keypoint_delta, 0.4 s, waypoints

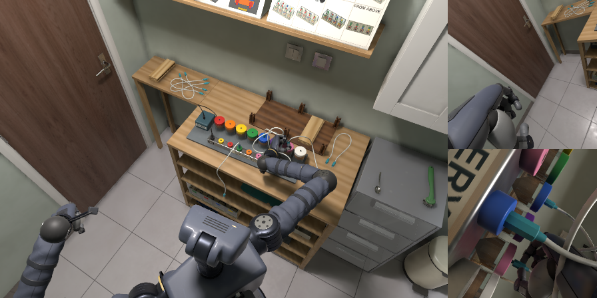R 309 1225 910, 93 19 30, -31 0 95, 2, tips 17 34 107, 19 56 109, 7 46 63, -10 43 56, -22 42 51. L -528 976 390, -1 100 0, 50 0 -87, 15, tips 17 -26 106, 17 -68 108, 7 -44 74, -10 -41 66, -21 -39 60. Base. Camera 2204, -2 81 58, 100 3 0

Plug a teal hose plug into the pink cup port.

R502507498498500504501501496t504527481i506473477m500500500r500500500l500500500 L500500501498500503503500496t500500500i499500500m500500500r500500500l500500500 B500500500
